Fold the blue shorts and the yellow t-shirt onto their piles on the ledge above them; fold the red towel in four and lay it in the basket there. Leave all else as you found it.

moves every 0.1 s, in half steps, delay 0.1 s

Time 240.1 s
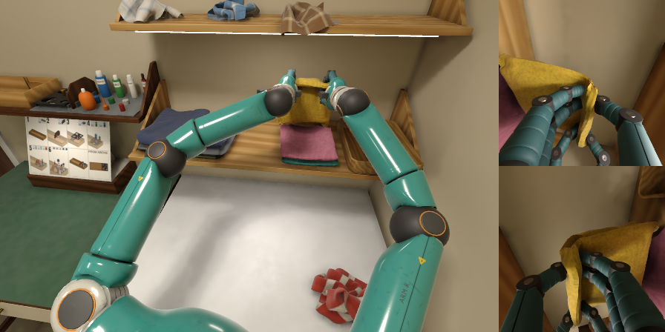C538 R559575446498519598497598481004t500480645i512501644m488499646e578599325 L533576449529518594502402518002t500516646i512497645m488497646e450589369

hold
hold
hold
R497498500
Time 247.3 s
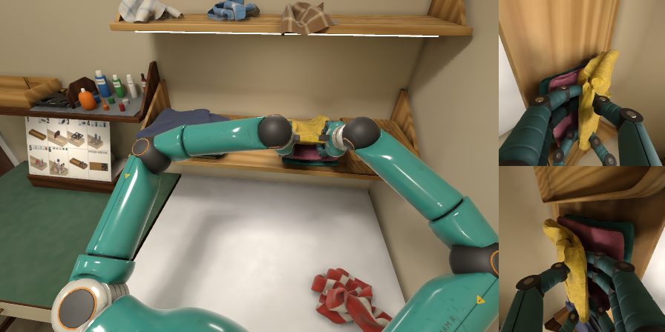C538 R554603409495559581492580441011t500481644i512509645m488508646e596600306 L528605412526558577508419559008t500516644i512490645m488490646e441589372

R502498501494500501500t500485502i500526501m500523500 L502496501494500501500t500518501i500478500m500479500
R500502503493500499500t500494501i500523500 L500500503493500499500t500507500i500483500m500490500
R500504503492500501500t500499500i500520500m500509500 L500500503492500501500i500486500
R502504501492500501500i500517499m500502500 L500500503493500502500i500488500
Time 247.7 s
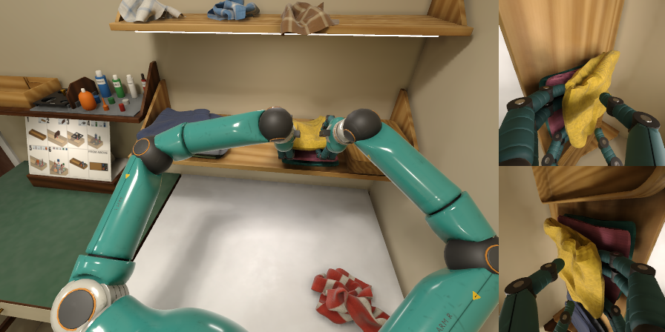C538 R554602410495562578492578438050t500465646i512531646m488534646e595598308 L528604412526562574508423563049t500535645i512469646m488467646e442589371

R503504500492500501500i500514500m500499501 L501500498494500501500i500490501
R500504500493500502500m500497500 L501498498494500501500
R500502500494500501500i500509501m500498500 L501498498493500502500
R500502500494500501500 L501500498492500501500i500495501
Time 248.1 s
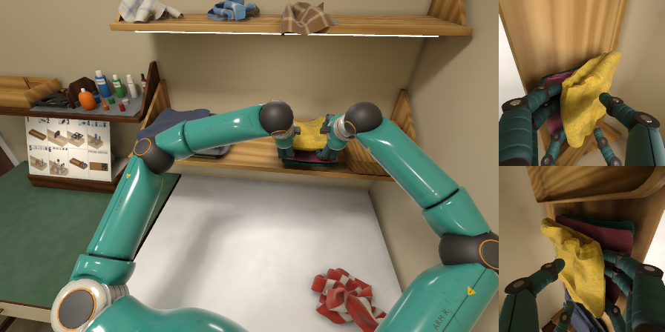C538 R554601409494566575491574433052t500466645i512536645m488534647e593597309 L528603412525566571509426566052t500534645i512463646m488467646e443588371

R501502498492502501500i500507501 L500500500493500499500i500496501
R501502498492500501500i500506501 L500500500494500501500i500497501
R498502499493500502500i500505501 L500498500493500502500i500498501
R498502496494500501500i500503501 L500498497494500501500i500499501
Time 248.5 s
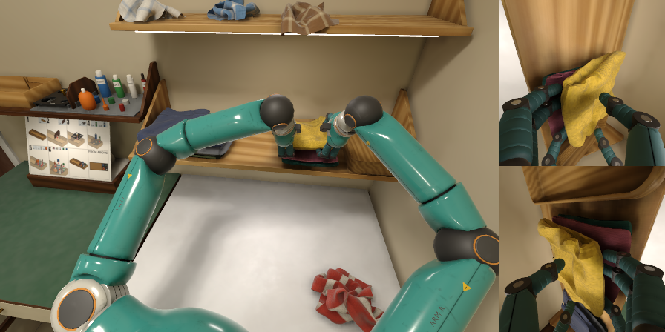C538 R554601409493570571491571430053t500466645i512538646m488534646e591596311 L528603412525570567510430570052t500534645i512463647m488467646e444588370

R499502492494500501500i500502501 L499498492496500499500
R500502487i500501501 L499498486497500500500i500501500
R498500483497500500500i500501501 L497498482496500502500i500502499
R498500477496500502500i500501501e503490490 L496500479i500504499
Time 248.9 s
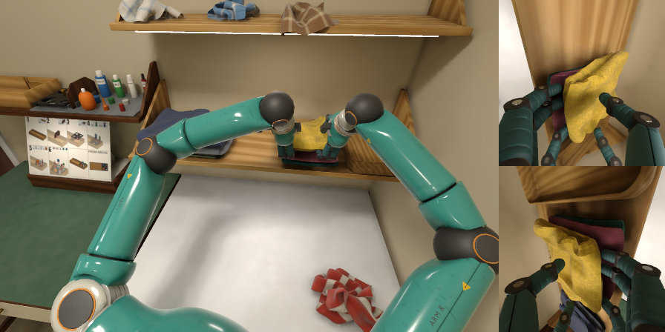C538 R554601407493572569491568427052t500466645i512536647m488534646e591596311 L528603410525573564510432573052t500534645i512463647m488467646e445588370

R496500476496502502500i500501501 L496500476497500500500
R496498473496500499500i500501501 L496498473496500499500
R494498472496500499500i500501500 L494498472494500501500
R494496472496500502500i500498499 L494498472i500501500
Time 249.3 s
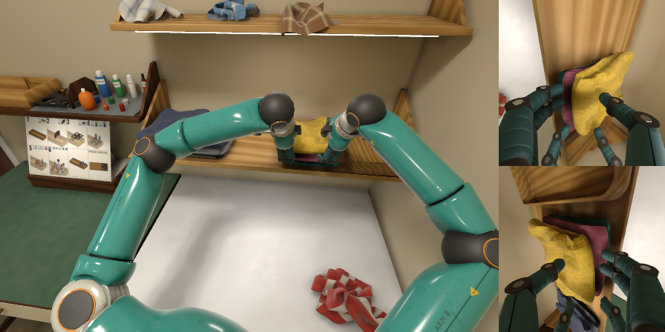C538 R553601401493575566491566425052t500466645i512537648m488534646e592594308 L527602404525574562510434575051t500534645i512466646m488467646e444587369

R493496471i500497499 L494496472
R493492468 L493494468
R491488467 L489490466
R488484464i500499500 L488486464e493480489
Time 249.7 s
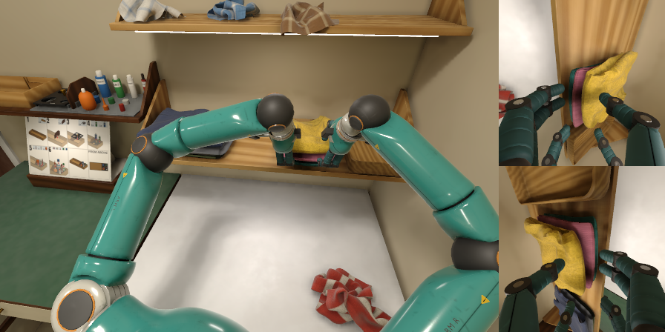C538 R552600395493575565490565424051t500466645i512534647m488534646e594594305 L525601397524575562510435575051t500534645i512467647m488467646e443585369

R488482461 L488484461497500500500
R486480460 L487482459
R488482461 L488482461
R492488475 L491488477
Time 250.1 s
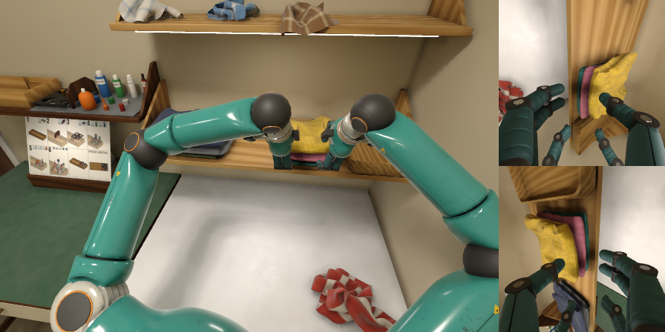C538 R549596386493575565490565424051t500466645i512534647m488534646e595592301 L523598389524576561510436576051t500534645i512467647m488467646e442582367

L496496492
hold
hold
B499501501
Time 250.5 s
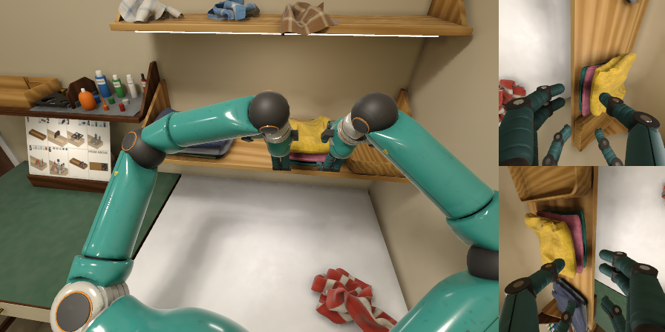C538 R548595384493576565490564424051t500466645i512534647m488534646e595591300 L522596387524576561510436576051t500534645i512467647m488467646e441580366

B493505508
B482512521
B470520534
B462525543
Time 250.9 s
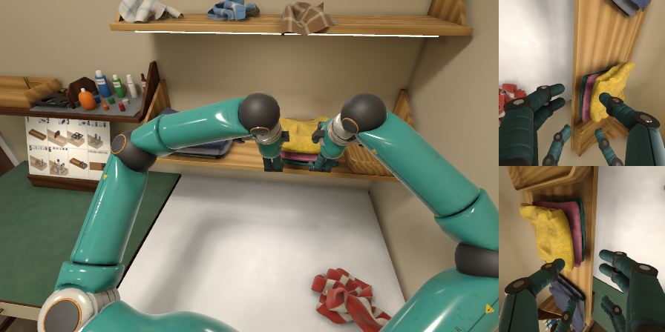C538 R539596384490576564493564424051t500466645i512534647m488534646e591591301 L513597386521576561507436577051t500534645i512467647m488467646e435580362

B459527546
B461525544
B468521536
B479514524
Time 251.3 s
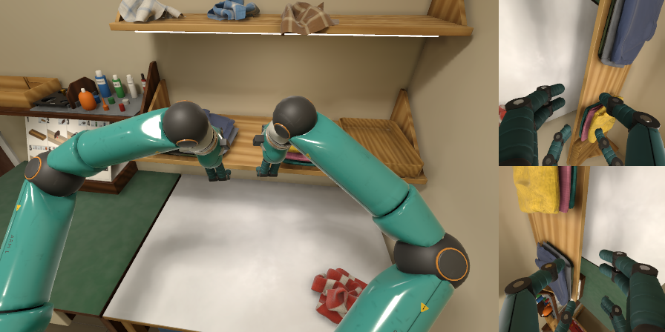C538 R505595378482576563504564424051t500466645i512533647m488534646e569591304 L478596376513576564497436577051t500534645i512467647m488467646e406580344

B492505510
hold
hold
hold
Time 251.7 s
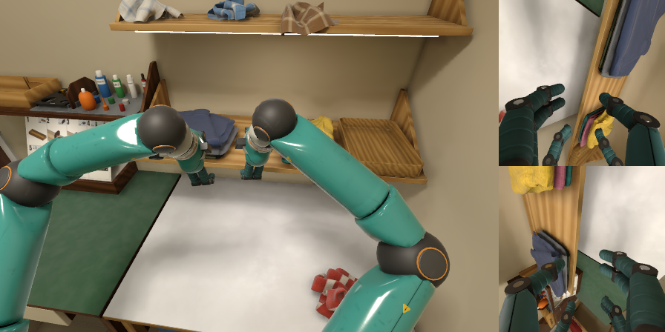C538 R499595377480576562506564424051t500466645i512533647m488534646e562591304 L473597374511576564495436577051t500534645i512467647m488467646e397580337

hold
hold
hold
hold
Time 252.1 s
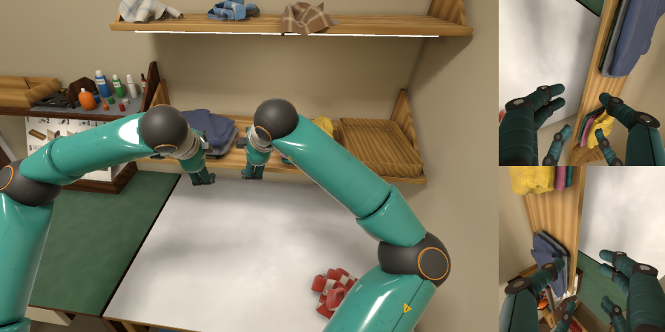C538 R499595377480576562506564424051t500466645i512533647m488534646e562591304 L472596374511576564494436576051t500534645i512467647m488467646e398580337

R513512490497498497500t500501500i500499500 L494504501498502499500t500504500i500496500m500495500
R525524479495494496500t500508499i500493499m500494499 L487506500497502495500
R534530474494492495500t500503500i500496500m500497500 L486510501495502493500
R537532474492492494500t500507499i500494499m500494500 L486512501494504495500
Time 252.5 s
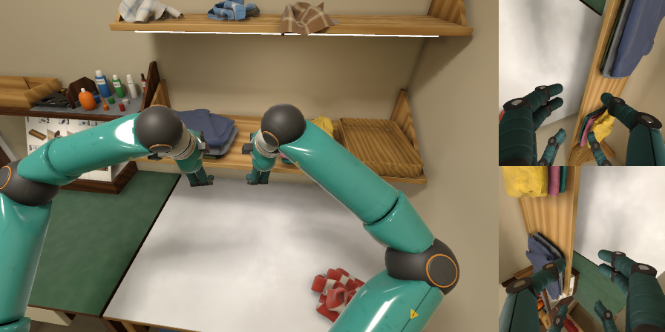C538 R502598374479577560509563422044t500470645i512530646m488531646e565592302 L471597374514576563494437578057t500538645i512464647m488463646e396581338

R540536470491490495500t500516496i500487497m500487498 L483512502494504495500
R541538469491490495500t500499500i500501500m500499500 L482514500494504492500
R545540467491490492500i500504501 L482514500494504492500
R548542464491490492500m500506501 L482516500494504492500
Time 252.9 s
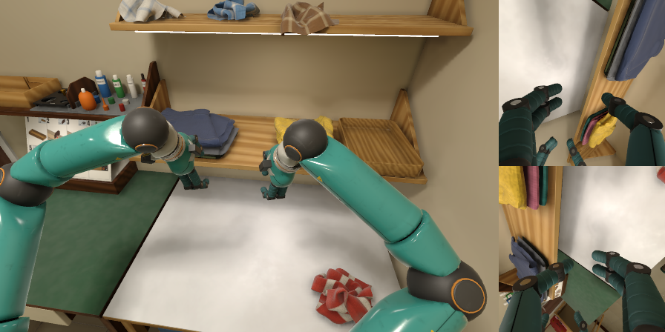C538 R511607367479582554517557420031t500477644i512524646m488524646e572597296 L467600374520578559493441580058t500538645i512463646m488462646e390584340

R552546462491488492500t500496501 L480518502494504492500
R554548462489488491500 L480520502492504491500
R556548460486488491500 L479520501492504491500
R557550459486488491500 L479522501492506491500
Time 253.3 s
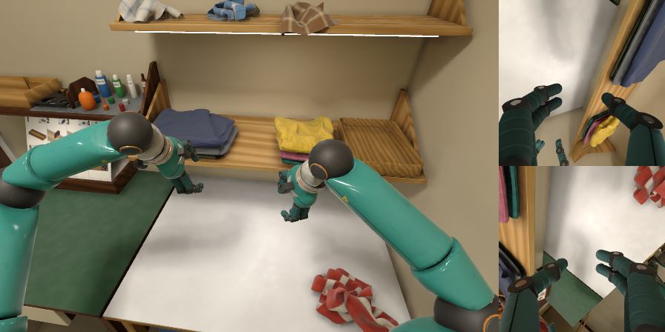C538 R523617359480587546528550418042t500470645i512529647m488529646e579602286 L463604374526580554492446584058t500538645i512463646m488462646e382588342

R561550457489486491500 L479522501492506491500
R564552457489486491500 L479524501490504490500
R567552456488488490500 L477524499490504490500
R567550456488488490500 L477528499492506491500
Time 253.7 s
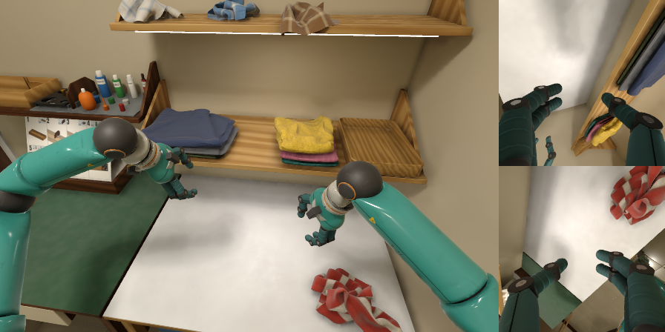C538 R537628349482591536539540417042t500470645i512529647m488529646e584606273 L458609374534580548491452587058t500538645i512463646m488462646e373594343

R569550456488486490500 L479528501492506491500
R571550455486486491500 L480528499490506490500
R571548455486488491500 L481528498490506490500
R571548455489488491500 L480528499492504491500
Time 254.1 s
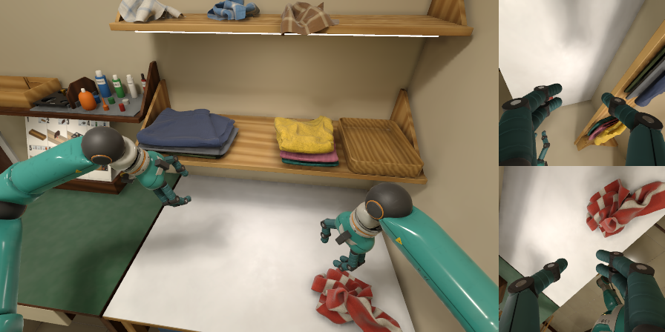C538 R552640339485596525550530419042t500470645i512529647m488529646e586608260 L454616373543580542491458590058t500538645i512463646m488462646e364600343

R569550456489488491500 L480530499492504491500
R565552458488488490500e499508463 L480530499492506491500
R562552463488486490500 L480532499492506491500
R558550464489488491500 L481532498492504491500
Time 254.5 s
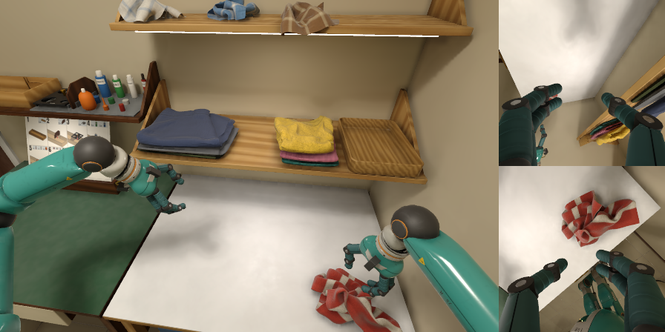C538 R567651330489598516559519422042t500470645i512529647m488529646e586608249 L450622373550579535492464593058t500538645i512463646m488462646e356607341

R553552463489490491500 L481532498492504491500
R549552465491490492500 L481534498492506491500
R544554469492490494500 L483534499490506490500
R538556472492492494500 L483536499490504490500
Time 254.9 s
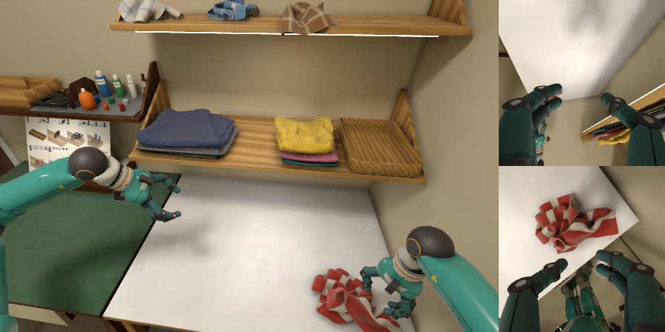C538 R579663322494599508566510426042t500470645i512529647m488529646e585609244 L446630372556577529493470595058t500538645i512463646m488462646e348613338

R534556474494494495500 L483536499492504491500
R530554476494494495500 L483534499492506491500e470518480
R529552477495494493500 L484534497492504491500
R526550480497494495500 L486532499494504492500
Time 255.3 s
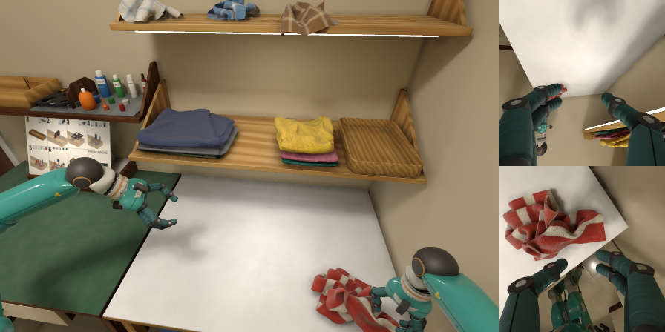C538 R586675316497600503571504429042t500470645i512529647m488529646e585608241 L442637371563575522494476597058t500538645i512463646m488462646e341618334

R522546482495494496500e501506498 L488530498494504492500
R517538485497496497500 L488526498495504493500
R511522493498498499500 L493516499
R504508495 L497504500498500499500
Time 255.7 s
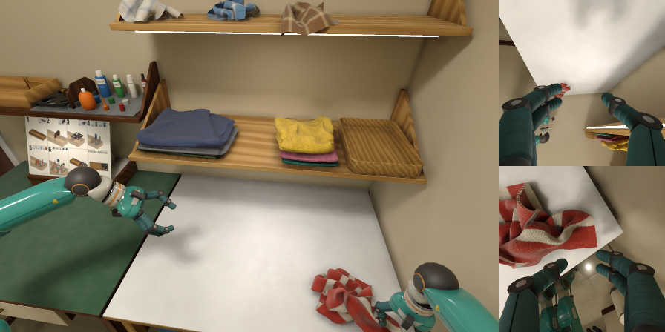C538 R591684313500600500573500432042t500470645i512529647m488529646e585609240 L440643370567572517496480598058t500538645i512463646m488462646e337622331

hold
hold
R500508500498498499500t500503500i500497500m500497500
R501518498498494499500t500506499i500495499m500496499
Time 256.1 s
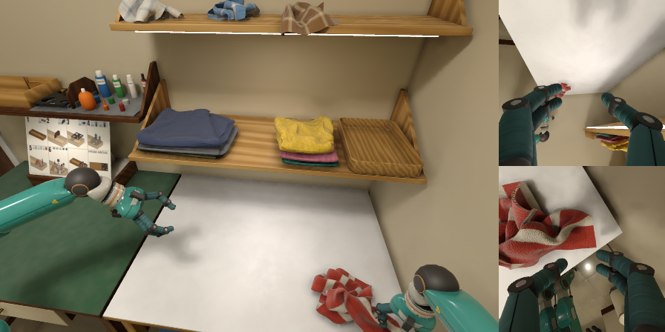C538 R591685312500600500573500432042t500470645i512529647m488529646e585609240 L439643370567572517496481598058t500538645i512463646m488462646e336623330

R504526498498494499500t500503500i500497500m500498500
R504530498498494499500t500507498i500495499m500495499
R504534498498492499500t500499501i500501501m500500501
R504534498501492498500t500498501
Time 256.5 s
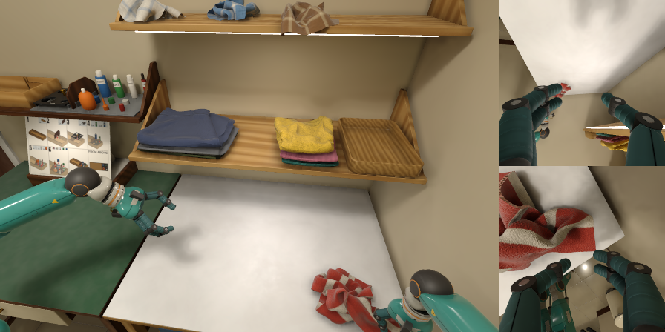C538 R592691312501600498577498436031t500476644i512524646m488524646e585609242 L439643370567572517496481598058t500538645i512463646m488462646e336623330

R504534501501494498500
R503534503i500501500
R503534505
R504530508
